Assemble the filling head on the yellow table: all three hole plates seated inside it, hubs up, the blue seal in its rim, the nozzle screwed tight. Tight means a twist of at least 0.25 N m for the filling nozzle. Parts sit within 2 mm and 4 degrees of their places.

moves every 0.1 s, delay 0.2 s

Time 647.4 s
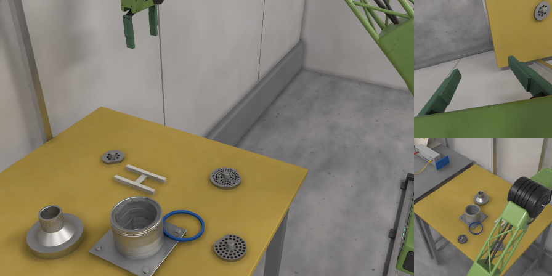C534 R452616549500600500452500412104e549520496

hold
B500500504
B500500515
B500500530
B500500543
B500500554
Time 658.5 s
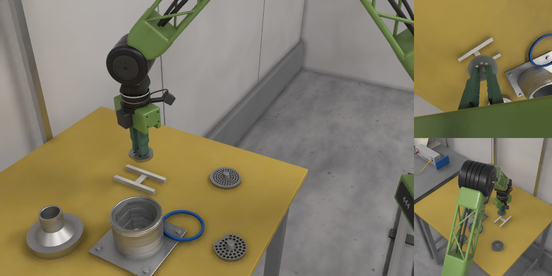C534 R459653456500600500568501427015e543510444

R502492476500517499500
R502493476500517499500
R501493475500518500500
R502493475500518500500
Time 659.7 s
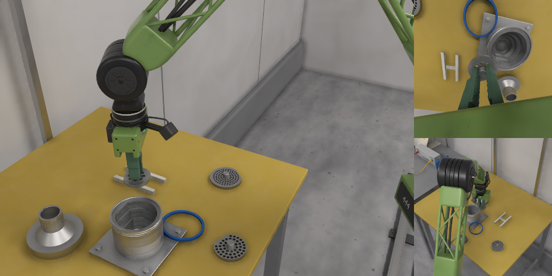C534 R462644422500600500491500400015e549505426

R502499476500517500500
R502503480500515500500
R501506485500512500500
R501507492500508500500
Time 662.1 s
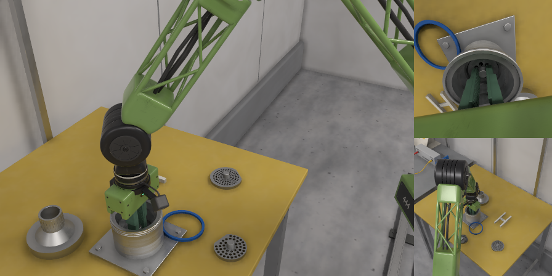C534 R463668407500600500452500412015e536516416

hold
hold
R500500500500500500514
R500500500500500500513
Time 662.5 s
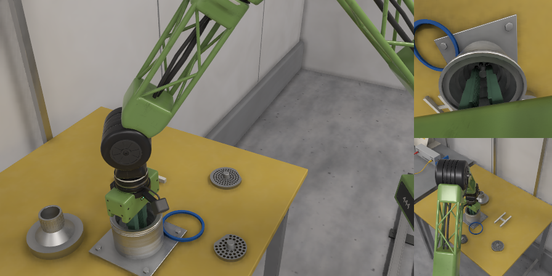C534 R463670407500600500452500412015e535517416

hold
hold
hold
hold
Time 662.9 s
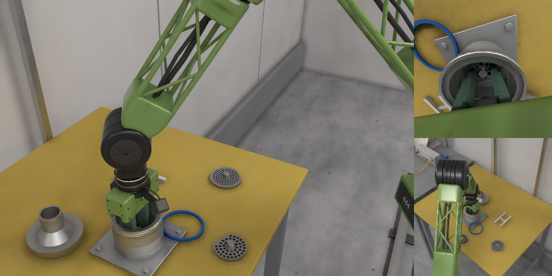C534 R463670407500600500452500412028e535517416

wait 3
R500493500
R500485500
R501477500500501500500
R500472500500502500500
R501469500500503500500
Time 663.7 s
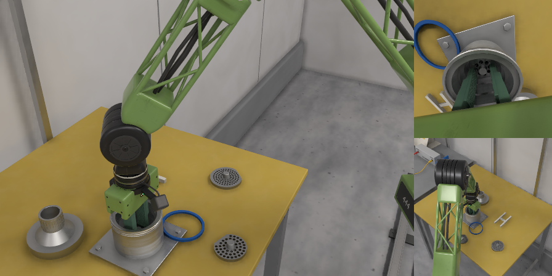C534 R463667407500600500452500412028e537515416

R505469500500505500500
R519474498500506500500
R535480496500506500500
R546490495500506500500
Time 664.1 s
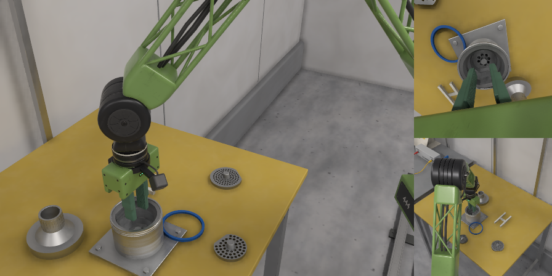C534 R464654407500600500448500415028e545509417

R549500496500507500500
R550505495500507499500
R550508495500507499500
R548514496500507500500
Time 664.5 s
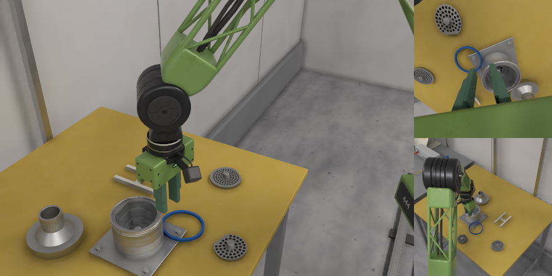C534 R479649406499600500441500420028e558499416

R545519496500507500500
R535524496500506499500
R524526498500505499500
R513523499500504499500
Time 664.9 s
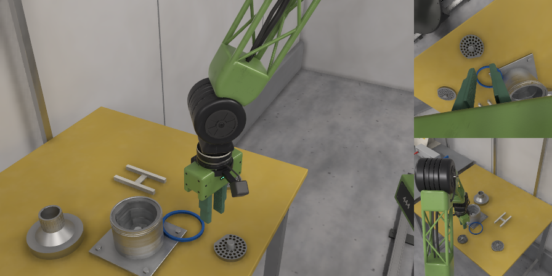C534 R501654404499600500432499427028e566494414

R506517500
R502512500500501500500
R500508500
R500505500
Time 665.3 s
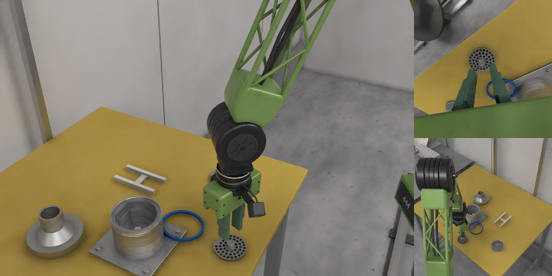C534 R510665403500600500427500432028e561498412

R500504500
hold
hold
hold
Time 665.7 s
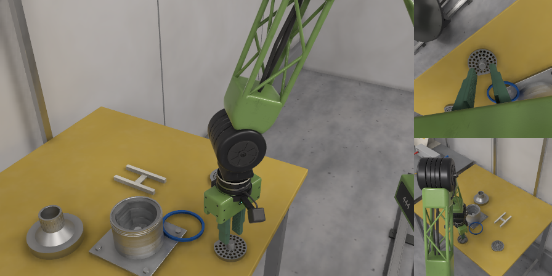C534 R511668403500600500427500432028e558499412

R500505501
R500510501
R500513501
R501512501
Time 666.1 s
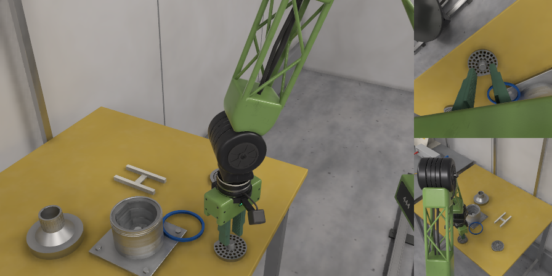C534 R511669403500600500427500432028e558500412

R501510500
R500507500
R500504500
R500503500
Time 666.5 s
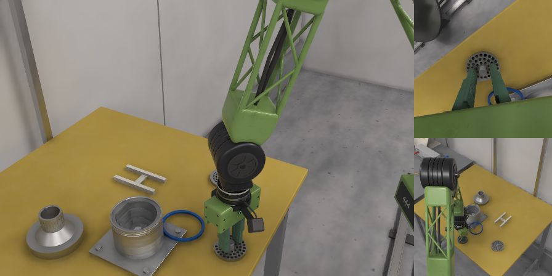C534 R511674403500600500427500432028e553503411

hold
hold
hold
R500500500500500500472
hold
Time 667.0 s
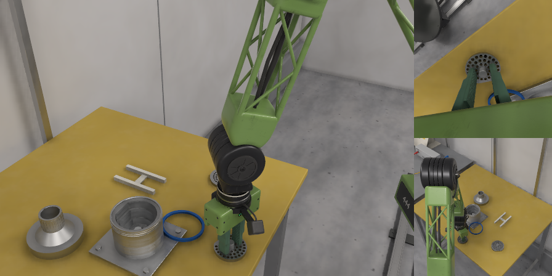C534 R511675403500600500427500432028e552504411

hold
hold
hold
hold
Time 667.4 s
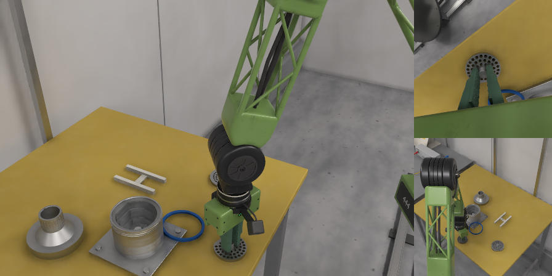C534 R511675403500600500427500432016e552504411

R500496500
R500490500
R499479500500498500500
R497468501500496500500
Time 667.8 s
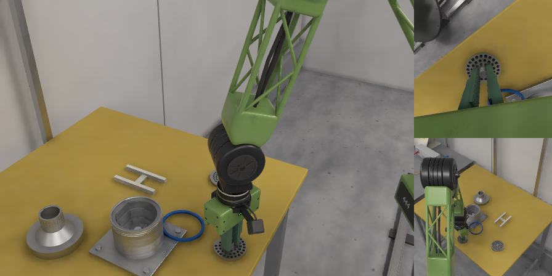C534 R511675403500600500427500432015e552504411

R491461501500495500500
R482458501500494500500
R472462502500493499500
R464468504500493499500
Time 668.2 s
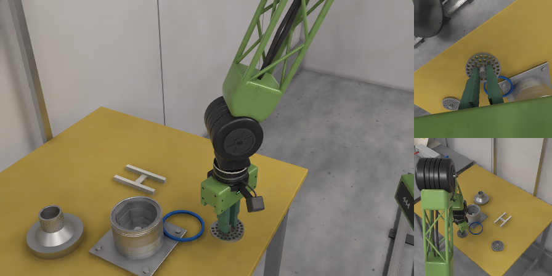C534 R509662403499600500430500428015e562496413

R457477504500493500500
R453485503500493501500
R451491504500493501500
R451495505500493500500
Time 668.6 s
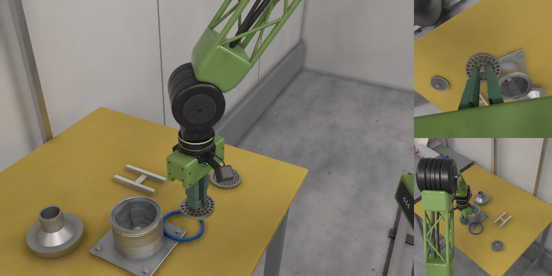C534 R491647405500600500440500420015e565494416

R454498504500494500500
R460502503500494501500
R470505502500495501500
R482508502500497501500
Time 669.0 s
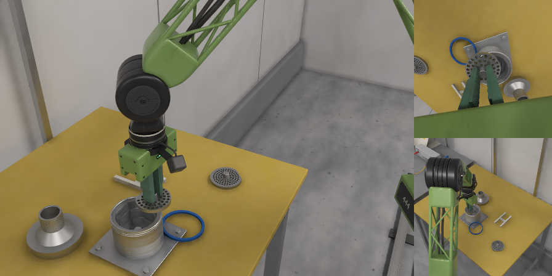C534 R470645407501600500448501415015e555501417

R491510501
R497508500500499500500
R499505500
R500503500
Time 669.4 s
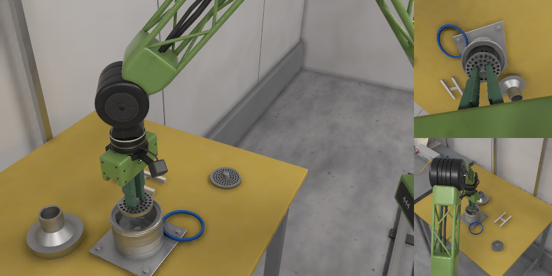C534 R463648408500600500451500413015e548506417

R501502500
hold
R500500500
hold
